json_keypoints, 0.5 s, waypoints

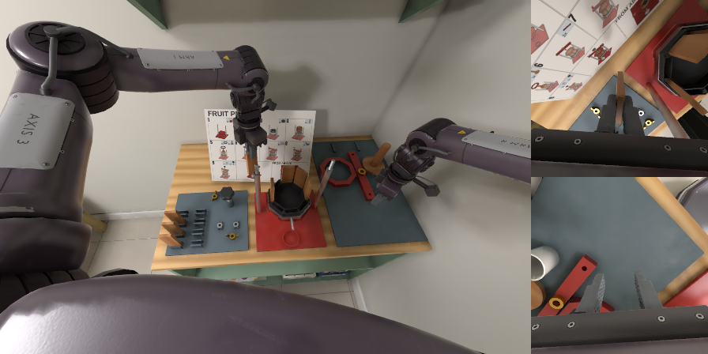R 539 -300 128, 0 0 -100, -87 49 0, 40. L 560 147 233, 0 1 -100, -65 -76 0, 9. Base. Head 11 54. Camera 130 13 730, 57 11 -82, 19 -98 0
{"right": {"points": [538.6, -300.6, 248.5, 565.0, -315.0, 128.5, 512.9, -285.5, 128.5]}, "left": {"points": [560.5, 146.5, 352.9, 550.6, 136.4, 232.9, 569.4, 158.2, 233.0]}, "base": [0.0, 0.0, 0.000], "head": [0.196, 0.950]}

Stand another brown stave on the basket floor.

{"right": {"points": [537.6, -300.8, 249.2, 564.1, -315.3, 129.3, 512.0, -285.8, 129.2]}, "left": {"points": [511.1, 30.7, 354.0, 505.8, 21.9, 234.0, 515.8, 39.2, 233.9]}, "base": [0.0, -0.1, 0.000]}
